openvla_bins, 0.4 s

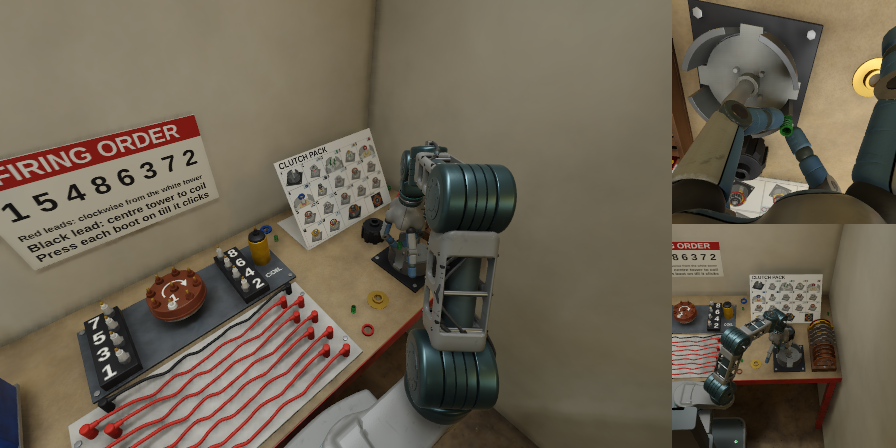R 186 55 861, -1 72 69, -99 7 -8, 10, tips 0 -14 157, 116 0 144, 0 15 157, -116 0 145. Base. Camera 1566, 0 -77 -64

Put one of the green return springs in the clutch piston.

161 140 142 127 152 148 0 128 128 128 128 128 128 128 128 128 128 128 128 128 128 128
